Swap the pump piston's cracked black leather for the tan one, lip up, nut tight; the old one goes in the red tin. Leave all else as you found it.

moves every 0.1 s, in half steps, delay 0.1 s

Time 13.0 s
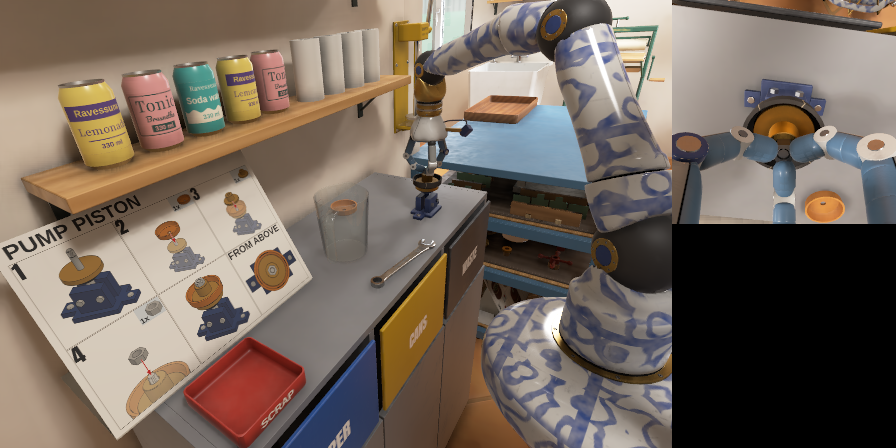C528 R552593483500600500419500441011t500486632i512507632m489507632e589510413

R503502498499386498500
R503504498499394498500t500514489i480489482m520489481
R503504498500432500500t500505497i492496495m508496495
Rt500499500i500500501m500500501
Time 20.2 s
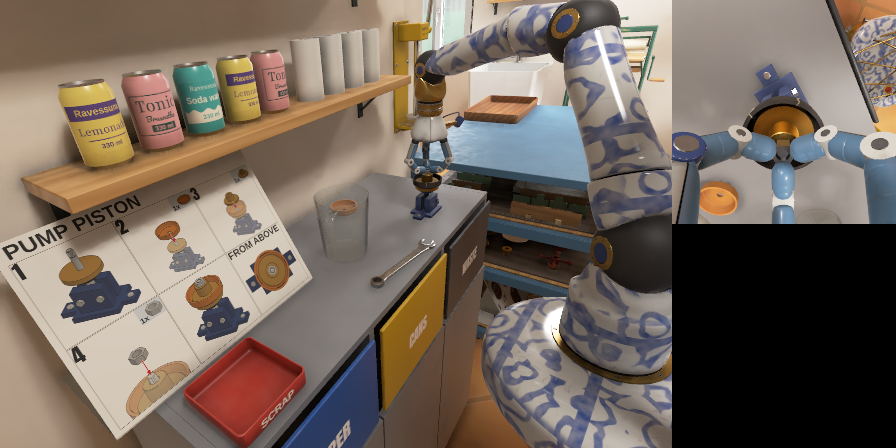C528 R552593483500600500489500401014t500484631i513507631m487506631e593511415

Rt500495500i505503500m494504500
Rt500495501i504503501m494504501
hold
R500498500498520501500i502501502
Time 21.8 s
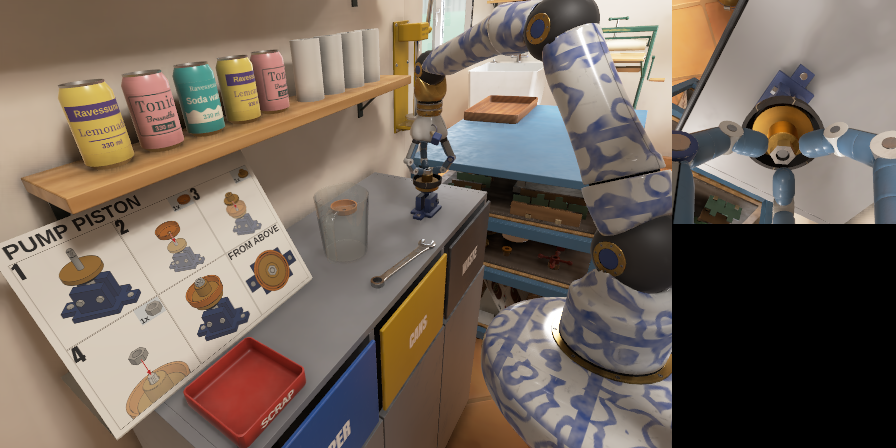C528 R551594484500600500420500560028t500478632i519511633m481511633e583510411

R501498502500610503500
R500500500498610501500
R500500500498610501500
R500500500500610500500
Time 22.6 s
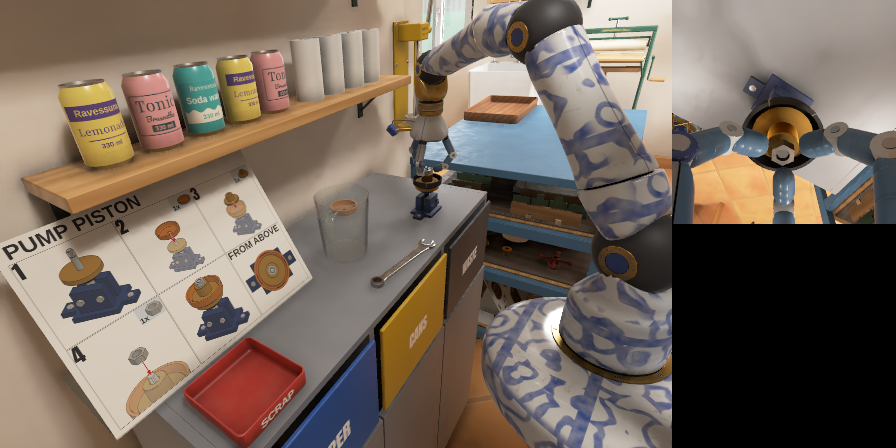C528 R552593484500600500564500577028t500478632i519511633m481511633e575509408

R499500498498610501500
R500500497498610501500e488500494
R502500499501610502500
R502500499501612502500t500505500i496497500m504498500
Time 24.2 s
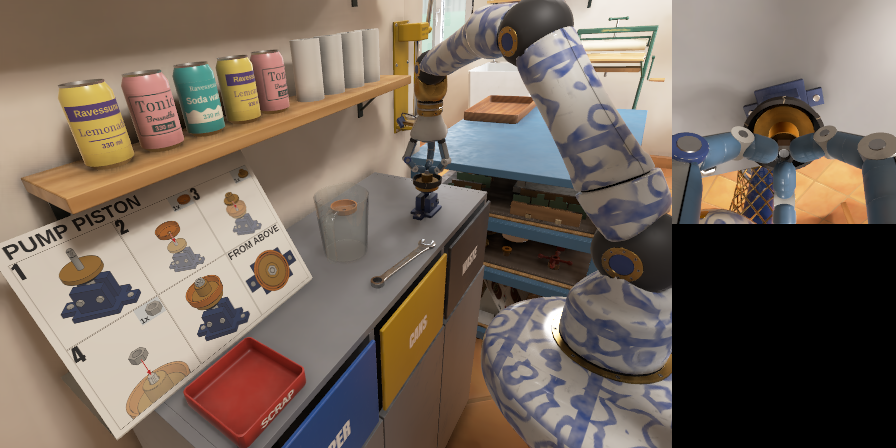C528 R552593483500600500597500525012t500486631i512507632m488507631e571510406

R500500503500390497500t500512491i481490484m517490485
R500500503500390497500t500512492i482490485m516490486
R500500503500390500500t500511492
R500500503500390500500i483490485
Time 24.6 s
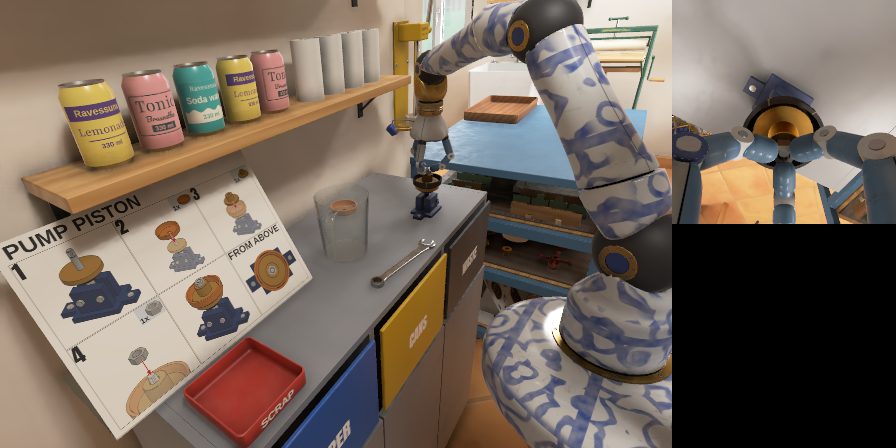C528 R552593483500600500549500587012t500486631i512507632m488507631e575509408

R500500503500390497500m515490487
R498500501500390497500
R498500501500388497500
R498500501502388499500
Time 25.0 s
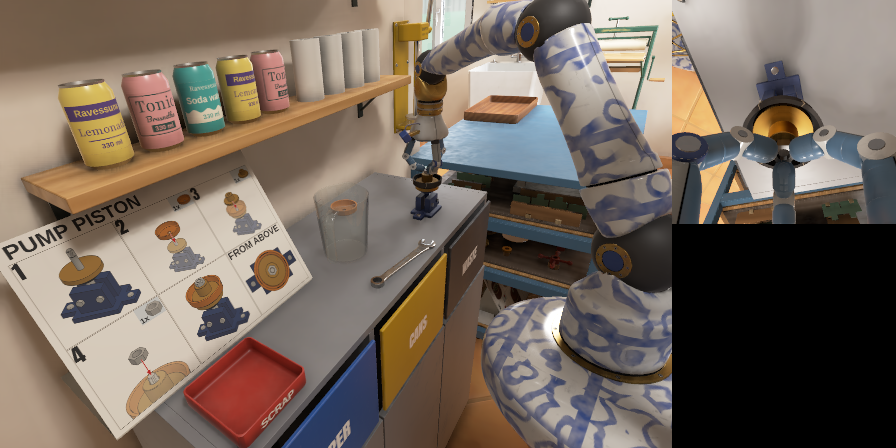C528 R552593484500600500471500596012t500486631i512506632m488507631e579509409

R498500501502390499500
R498500501500390497500
R497500500500390497500e524504511
R499500498499390498500
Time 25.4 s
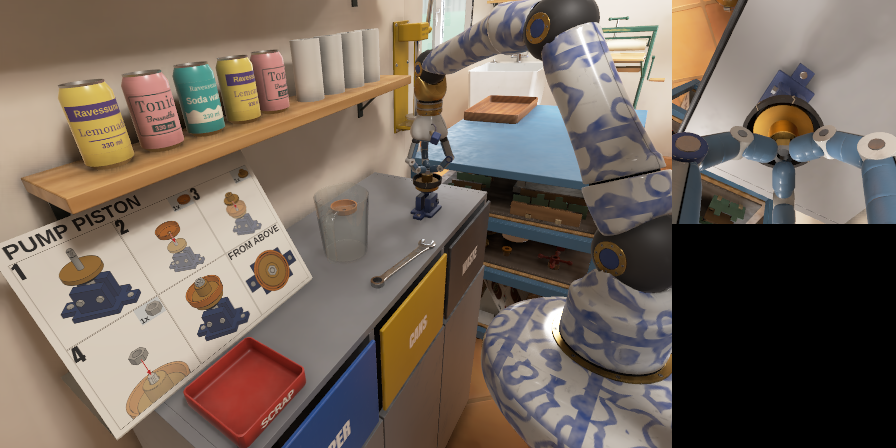C528 R552593484500600500411500545012t500485631i512506632m488506631e582509410

R500502500499390498500
R499502498500390497500
R499502498502390499500t500511493i483492486
R502502499500390500500m514491488
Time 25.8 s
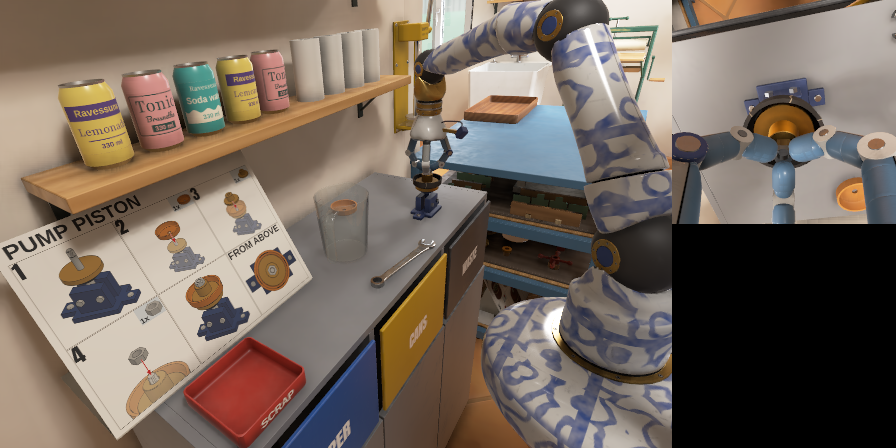C528 R552593483500600500405500467012t500485631i512506632m488506631e587510413

R502502499499390498500
R502502499500390497500
R502502499500390497500
R502502499502410499500t500506496i490495493m508495494
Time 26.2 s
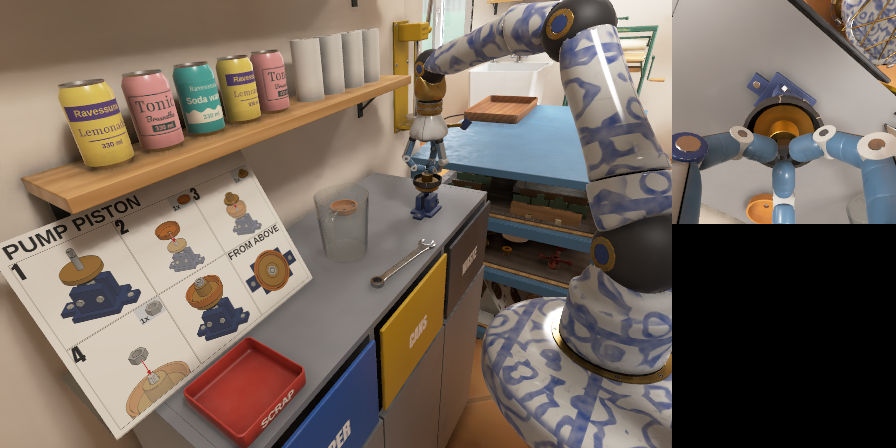C528 R552593483500600500458500409012t500486631i512506632m488506631e591511414

R502502499500452500500t500501500i499499500m501499500
R502502499500484500500t500499500i501500500m499500500
Rt500498500i502501500m499501500
Rt500497500m498502500
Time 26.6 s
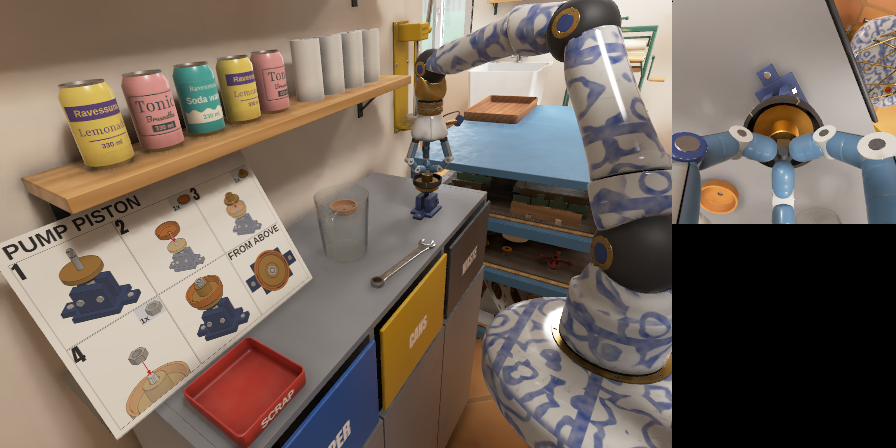C528 R552593483500600500489500401013t500485631i512506632m488506631e593511415

Rt500497500i503502500m497502500
Rt500494500i505503500m494504500
Rt500496501i505503501m495504501
Rm496503501
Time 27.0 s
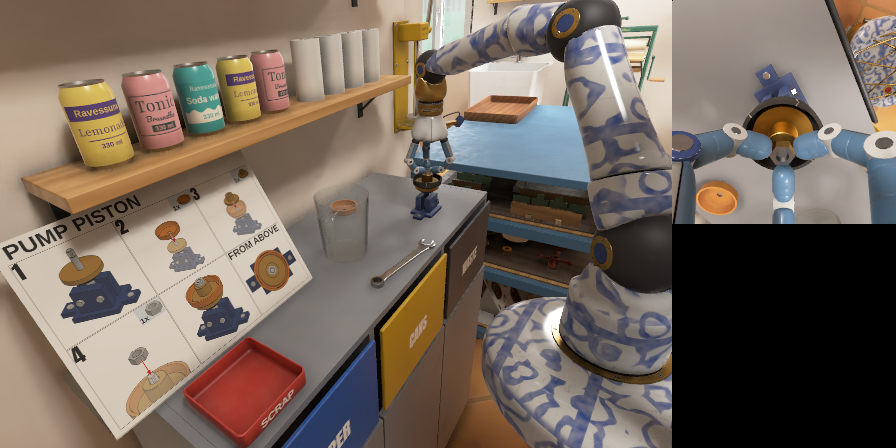C528 R552593483500600500489500401022t500480632i516509632m484509631e593511415

R500500500500524500500i502502501
R498500501500568500500
R498498501498600501500
R497498500500610503500
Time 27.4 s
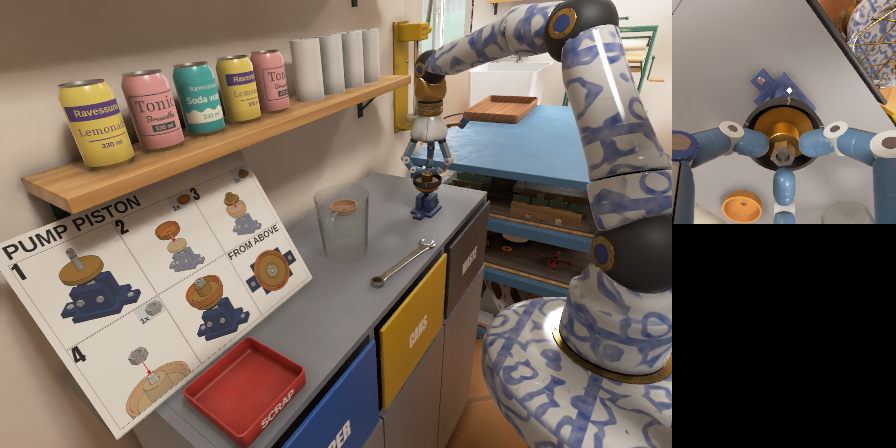C528 R552593483500600500458500409028t500478633i519511633m481511632e592511414

R500500500500610503500
R500500500500610503500
R498498501498610501500
R498498501498610501500
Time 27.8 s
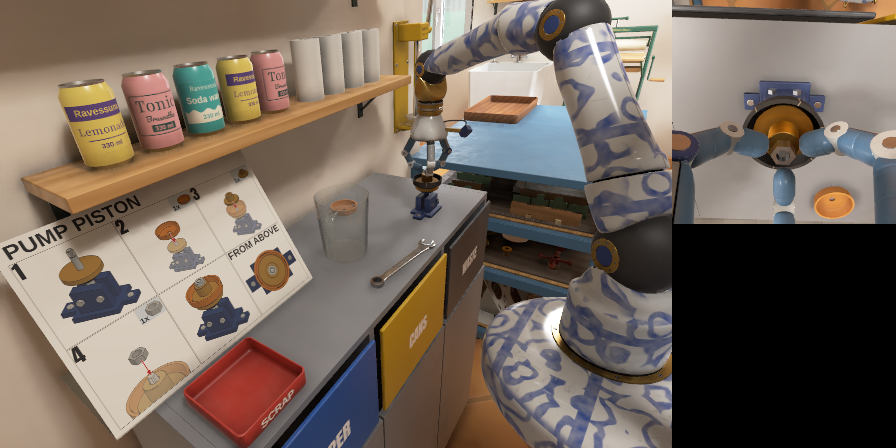C528 R552593483500600500406500467028t500478633i519511633m481511632e588510412

R498500501500610500500
R501500502501610502500
R501500502500610503500
R501500502500610503500
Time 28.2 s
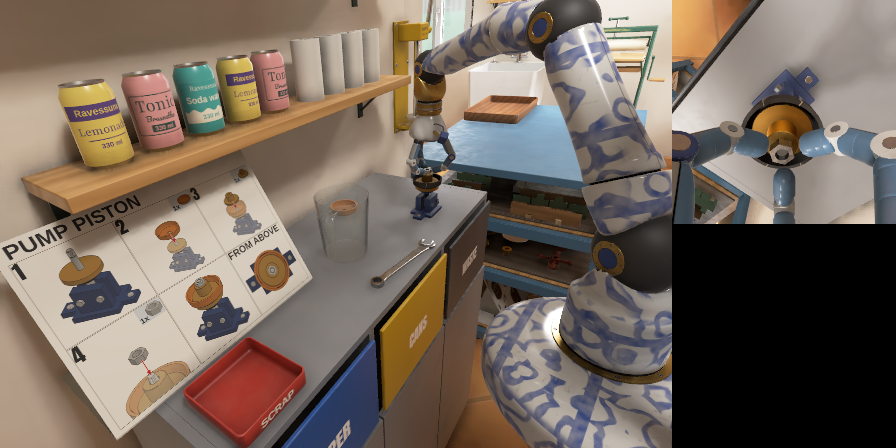C528 R552593484500600500411500545028t500478633i519511633m481511632e584509411

R501500502498610501500
R500498500498610501500
R500498500500610503500
R502500499500610503500
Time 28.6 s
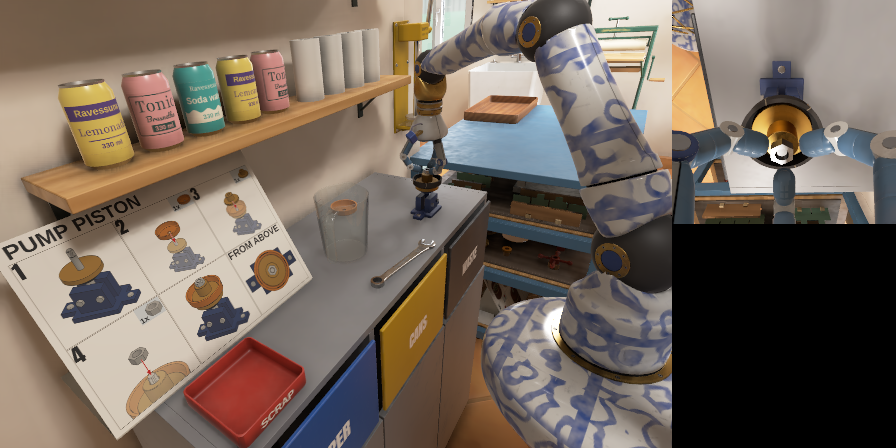C528 R552593484500600500471500596028t500478633i519511633m481511632e580510410

R502500499500610503500
R500500500498610501500
R500498500498610501500
R502500499500610500500
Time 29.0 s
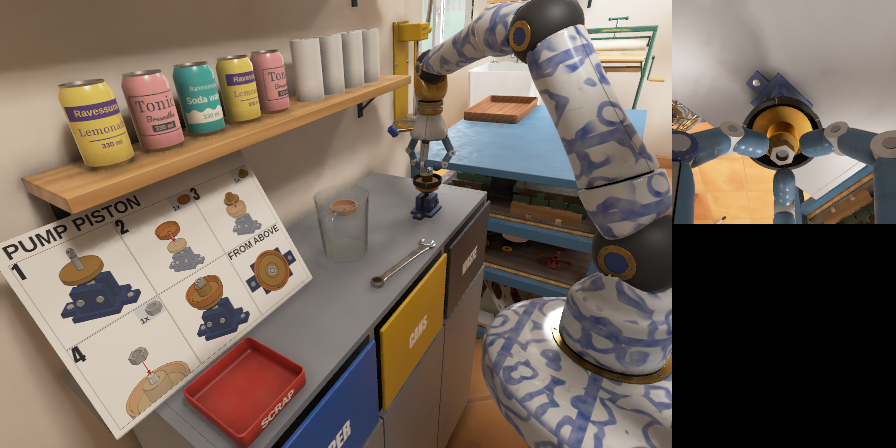C528 R552593484500600499549501587028t500478633i519511633m481511632e576510408

R502500499500610500500
R502500499500610503500
R499500498500610503500e489500493
R500500497498610501500
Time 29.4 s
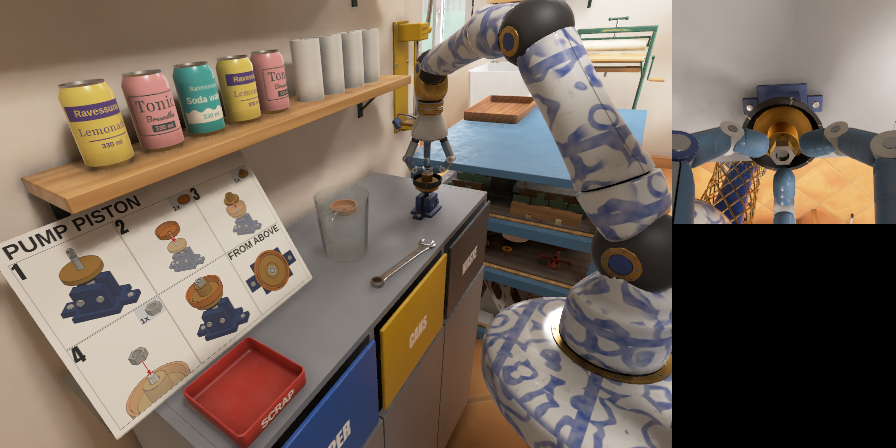C528 R552593484500600500597500525028t500478633i519511633m481511632e572510407

R500500497498610501500t500506500i495497500m504498500
R499500498498610501500
R500498500500586500500m504497500
R500498500500544500500t500504500i495497500m504497500
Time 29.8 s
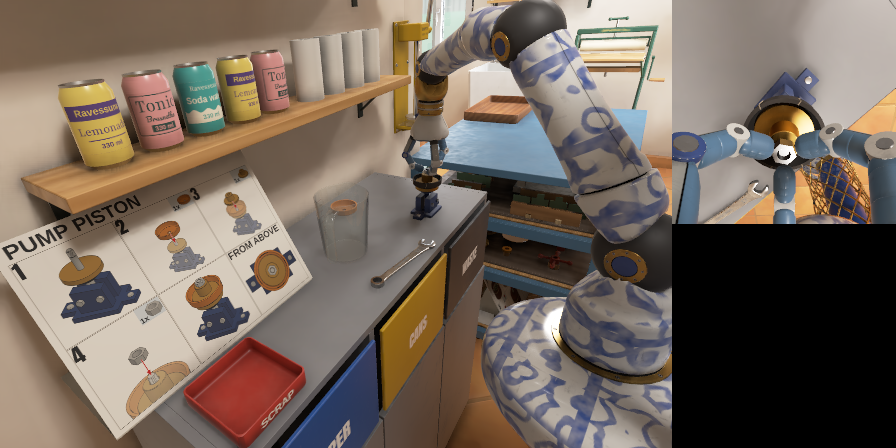C528 R552593483500600499586500449019t500483633i515509633m484510632e569510405

R500500500m504497500
Rt500500499i497498498m502499499
R500500500502476499500t500507494i489494491m510495492
R500500500502432499500t500512490i483490484m516491486
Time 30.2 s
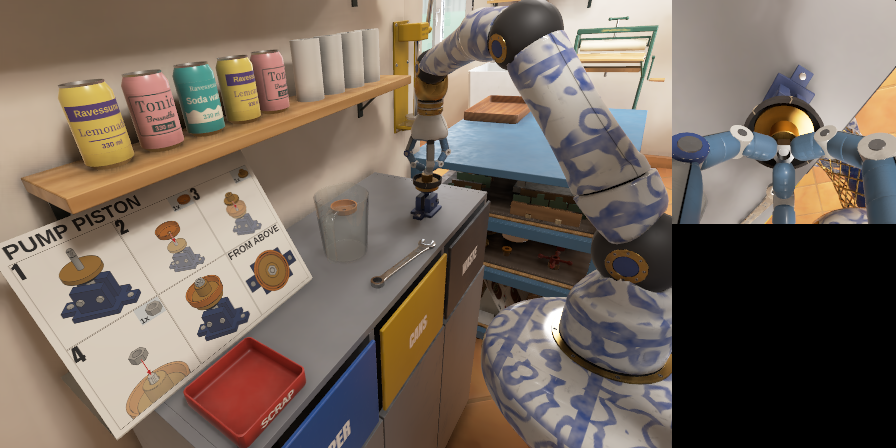C528 R552593483500600500581500441013t500485632i512507633m487507632e568511405

R500500500502400499500t500513491i482489484m516491486
R501500502500390497500m516490486
R501500502500390497500t500513491i481489483
R501500502502390499500i480489482m517489485
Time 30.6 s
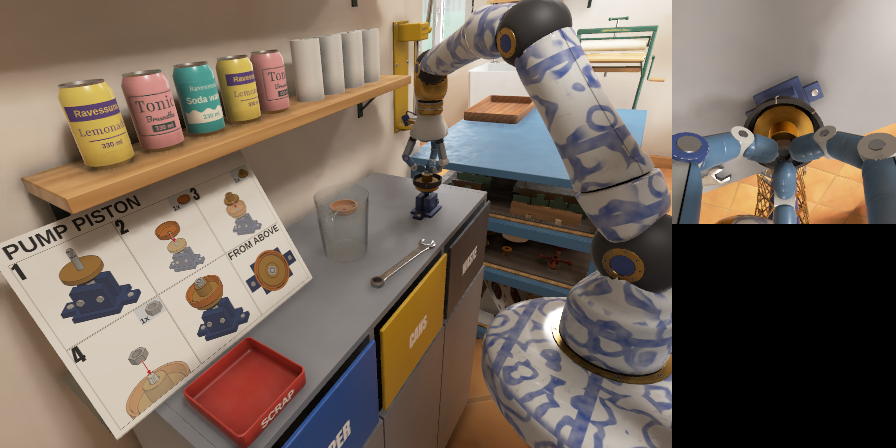C528 R552593483500600500600500507012t500486631i512507632m488507631e571510406

R501500502500390500500i481489482
R500500503500390497500
R500500503500390497500i481489483m516489486
R500500503502390499500
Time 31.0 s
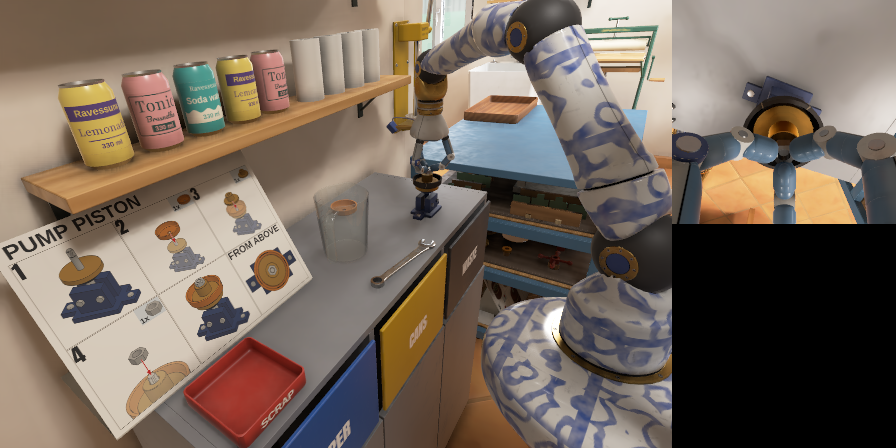C528 R552593483500600500564500577012t500486631i512507632m488507631e575509407

R500500503502390499500
R500500503500390497500
R498500501500390497500t500512492i482490484m515490487
R498500501502390499500
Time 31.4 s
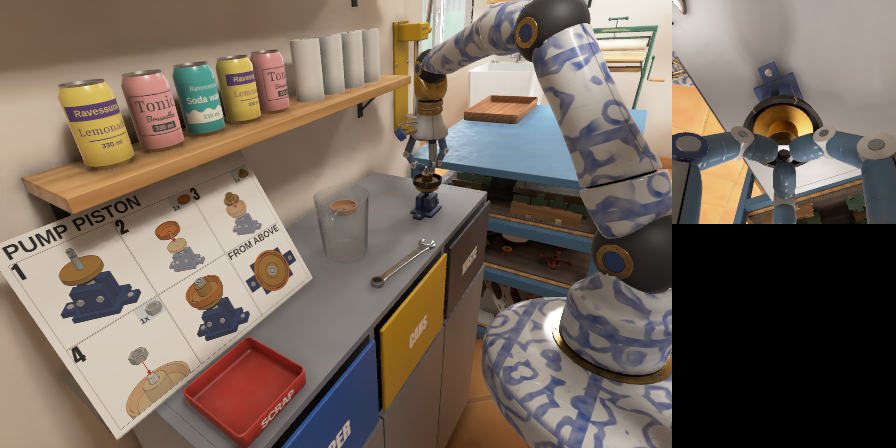C528 R552593484500600500489500599011t500486631i512507632m488507631e578509409

R498500501502390499500
R498500501500390497500
R498500501500390497500t500511493i483491485m514490488
R498502501500388497500e524504511
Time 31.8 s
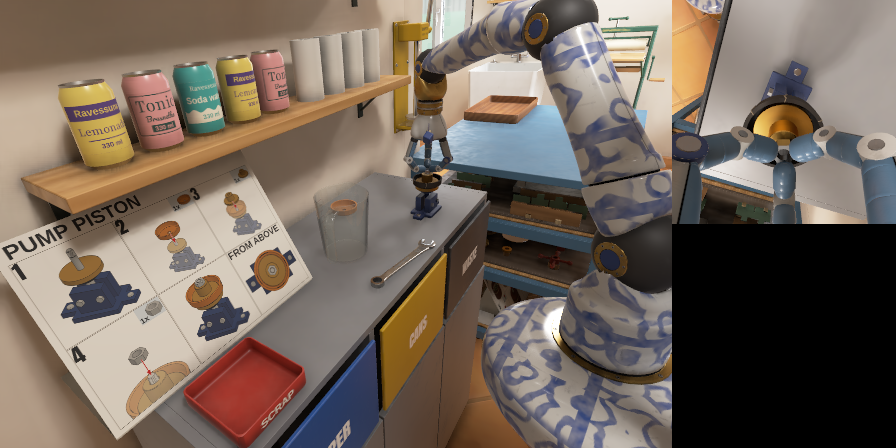C528 R552593484500600500421500561011t500486631i512507632m488507631e582509410

R498502501500388497500
R500502500499390498500i484491486
R499502498499390498500
R499502498499390498500
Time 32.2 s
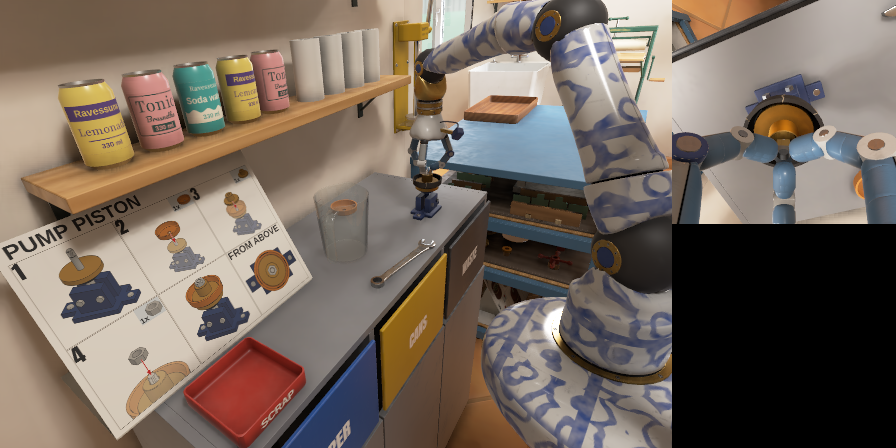C528 R552593483500600500401500485011t500486631i512507632m488507631e586510412

R499502498502390499500t500510493m513491489
R502502499502390499500
R502502499500390497500
R502502499500390497500
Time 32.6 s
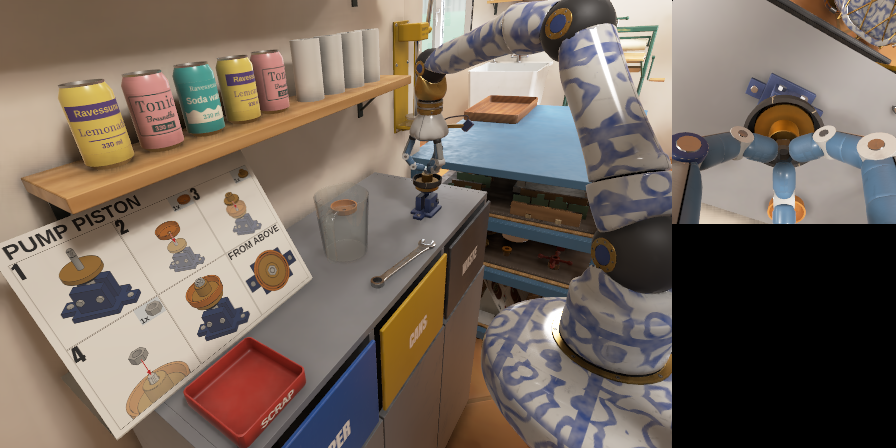C528 R552592483500600500442500418011t500486631i512506632m488507631e590510413

R502502499499414498500t500505497i491495494m507495495
R502504499499456498500t500501500i499500500m501500500
Rt500499500i501501500m499501500
R502504499500498500500t500498500i502501500m498501500
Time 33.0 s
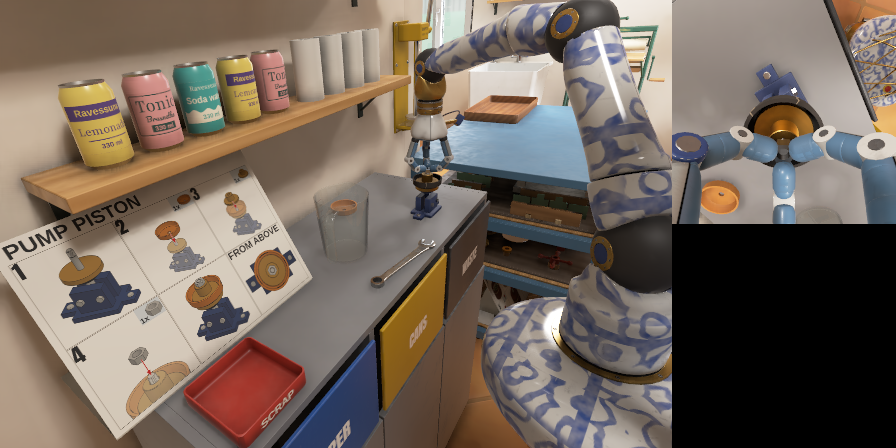C528 R552592483500600500489500401012t500485631i512507632m488507631e593511415

Rt500497500i503501500m498502500
R500502500t500497500i503502500m497502500
Rt500494500i505503500m494503501
Rt500495501
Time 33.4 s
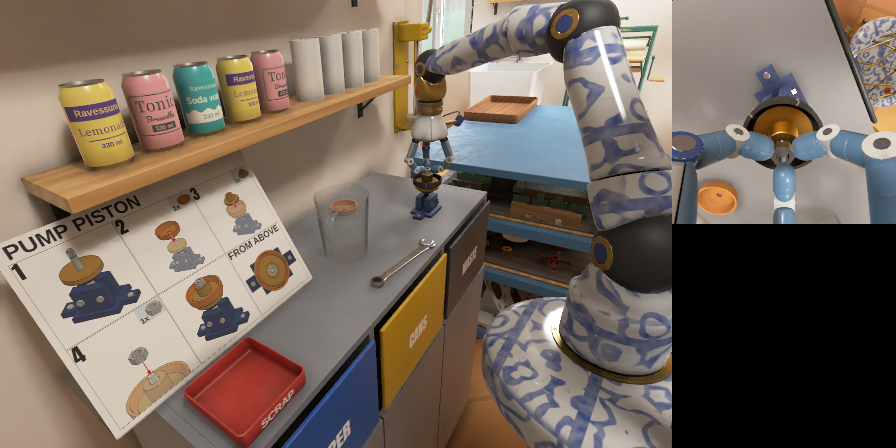C528 R552593483500600500489500401018t500482631i515508632m486509631e593511415

R500500500500502500500t500497501i503502501
R500500500500532500500m499501501
R500498500501576502500
R497498500500604503500i501501500
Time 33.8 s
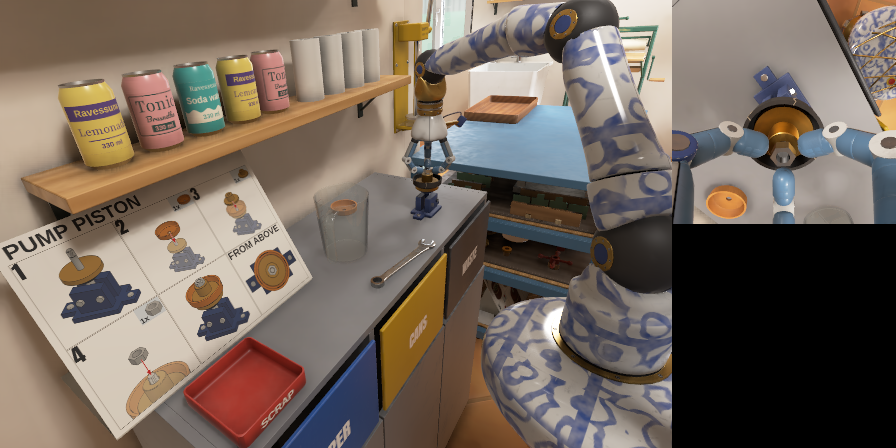C528 R552593483500600500473500404027t500478632i518510633m481511632e593511415

R499498498500610503500
R498500501498610501500
R498500501498610501500
R498500501500610503500
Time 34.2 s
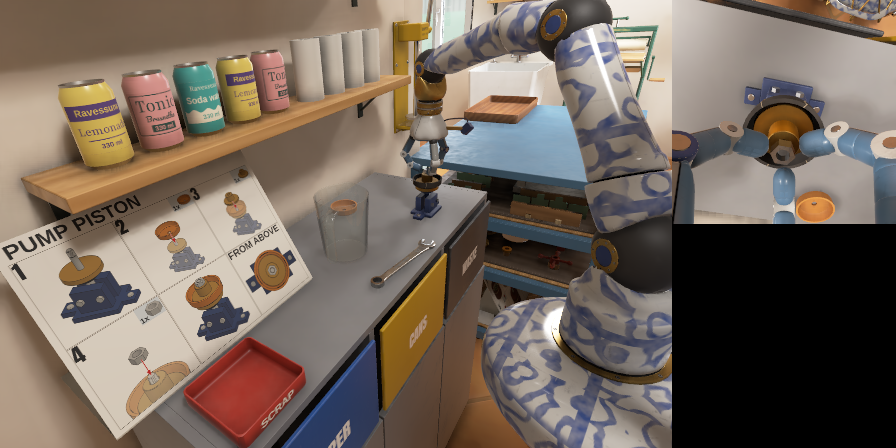C528 R551593483500600500412500452028t500478632i519511633m481511633e589510413

R500498500501610502500
R501498502500610500500
R500500503498610501500
R501500502500610503500
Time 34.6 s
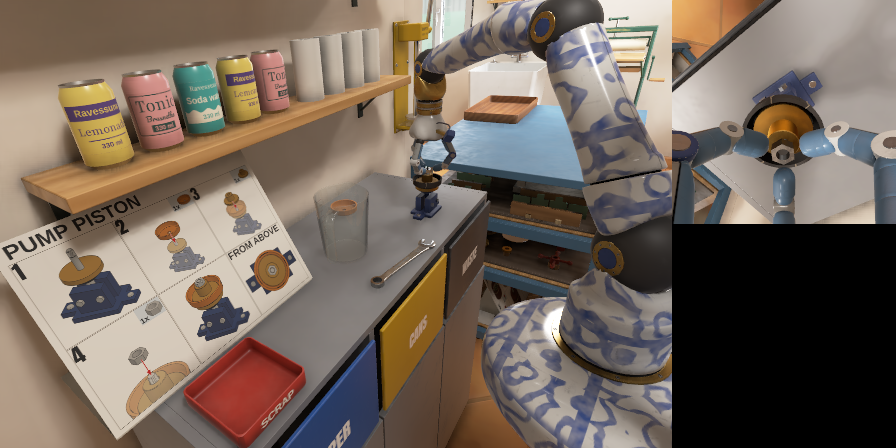C528 R551593484500600500405500530028t500478632i519511633m481511633e584510411

R502498499500610503500
R500498500500610503500
R501500502500610503500
R501500502498610501500
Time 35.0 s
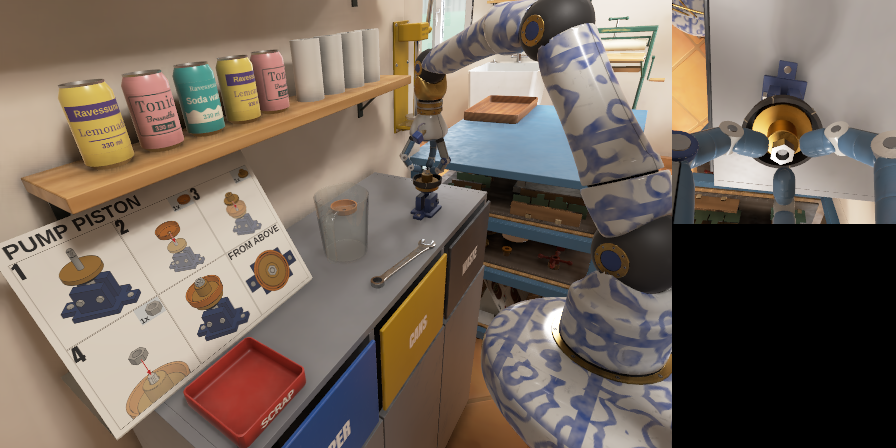C528 R552593484500600500455500590028t500478632i519511633m481511633e581509410

R500498500498610501500
R500500500500610503500
R502500499501610502500
R502500499498610501500
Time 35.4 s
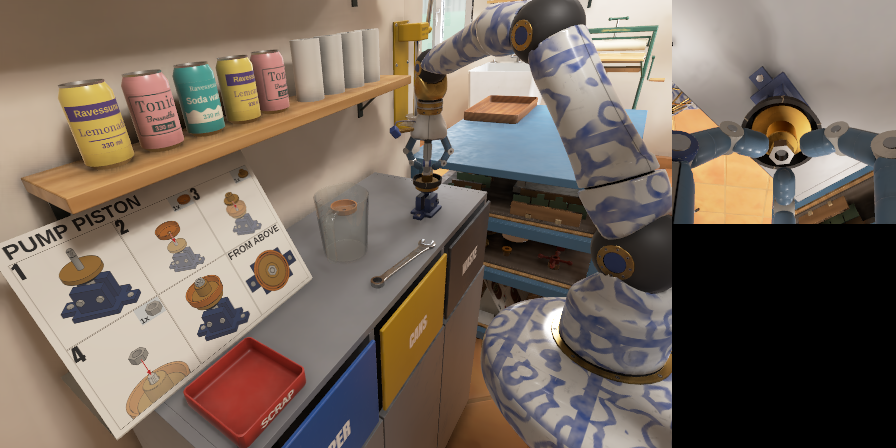C528 R552593484500600500534500594028t500478632i519511633m481511633e577510408

R502500499498610501500e489500496
R502500499498610501500
R500498497500610503500
R499500498501610502500
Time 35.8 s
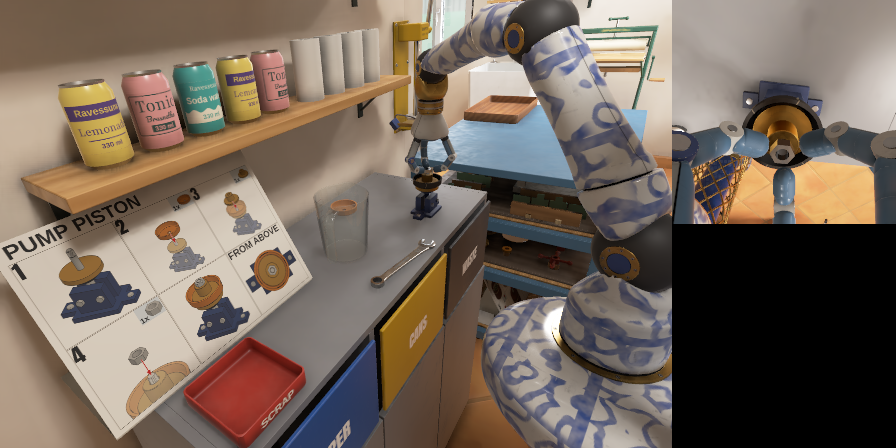C528 R552593484500600500591500541028t500478632i519511633m481511633e574510407

R500500500500610500500t500501500i499499500m501499500
R500500500498610501500t500505500i496497500m504497500
R499500498498610501500
R499500498498578501500t500504500i496498500m504498500
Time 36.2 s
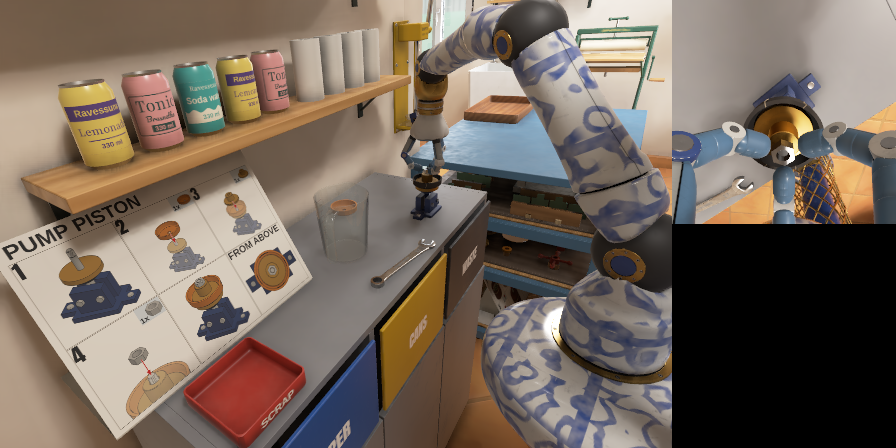C528 R552593484500600500593500463023t500481632i517510633m483510633e570510406

R499500498500534500500t500504500i495498500m505498500
Ri496498500m504498500
Rt500499500i499500499m501499499
R500500500500468500500t500505496i492495494m508495494
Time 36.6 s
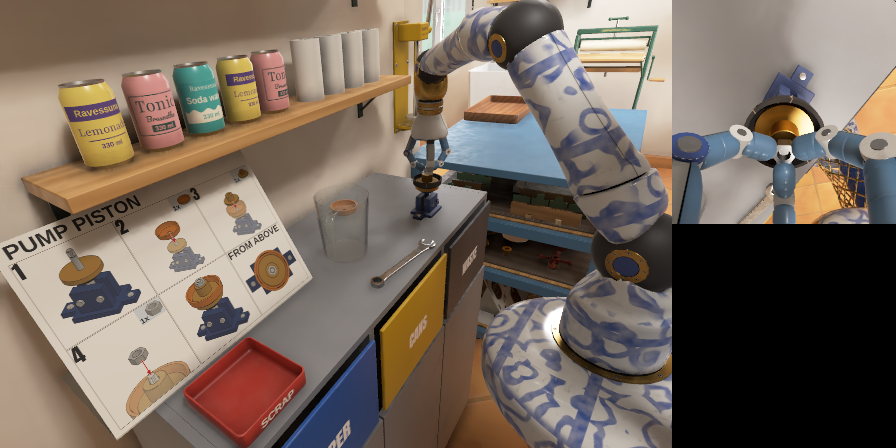C528 R552593483500600500580500441014t500485633i513508633m487507633e568511405

R501500502502424499500t500511492i484491487m515491487
R501498502502398499500t500516488i479488481m521488481
R501498502502390499500i479488481
R501498502502390499500t500514490i480489482m520488482
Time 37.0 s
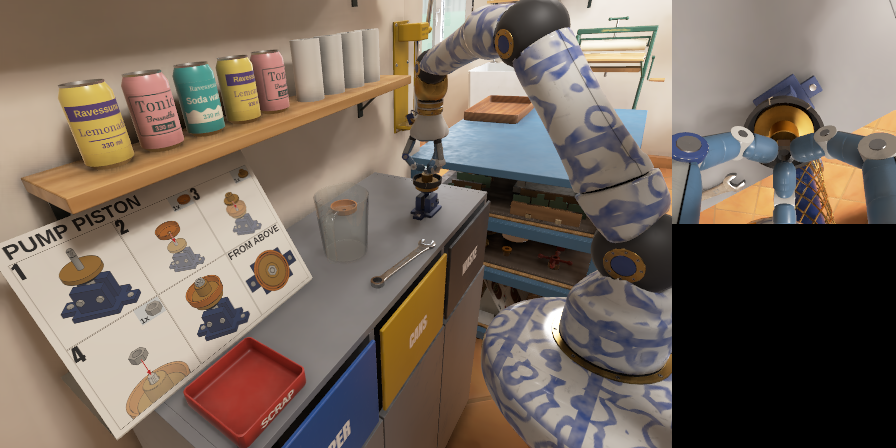C528 R552593483500600500600500491012t500486631i512507632m489507632e570510406

R501500502500390497500t500513491i480489483m519488483
R500500503500390497500i481490484m518489484
R500500503500390497500t500511492i482491485m517490485
R500500503502390499500t500511493i483491486m516490486
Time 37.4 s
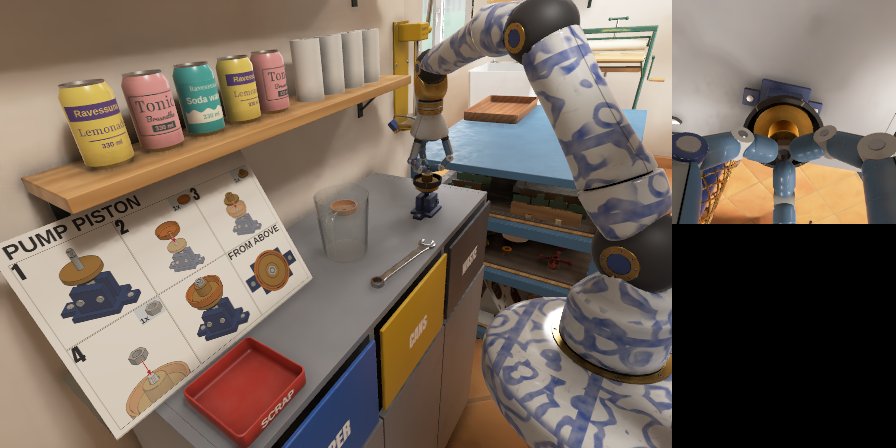C528 R552593483500600500575500566011t500486631i512507632m489507632e574509407

R500500503500390500500t500510493
R500500503499390498500i484492486m515491486
R498500501500388497500t500510494i484492487m515491487
R498500501502388499500
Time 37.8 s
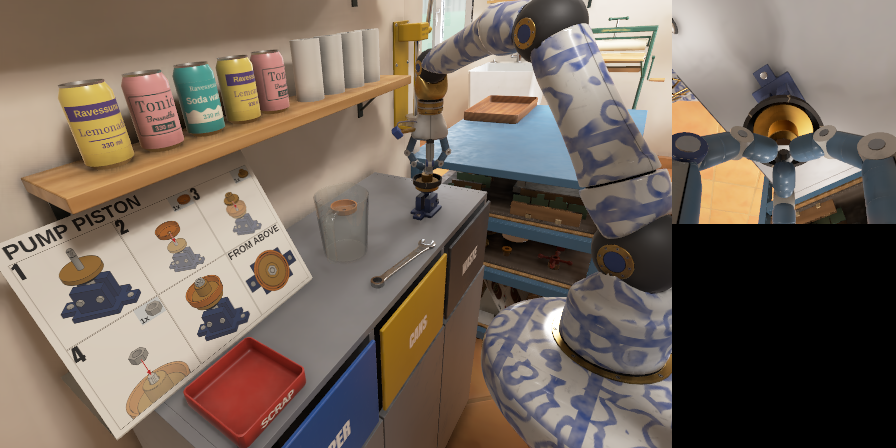C528 R552593484500600500505500600011t500486631i512507632m489507632e578509408

R498500501502390499500
R498502501500390497500
R497502500500390497500
R497502500500390497500e523502510
